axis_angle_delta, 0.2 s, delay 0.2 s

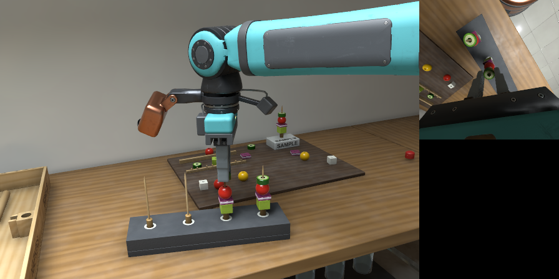R 455 434 137, -1 0 -100, -98 19 0, 24. Base. Camera -182 475 419, 95 -3 -32, -4 -100 -5

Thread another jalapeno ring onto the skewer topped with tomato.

position: 0.0 0.0 -1.6; rotation: 0.68 -0.73 0.02 0.1; gripper: 2.1
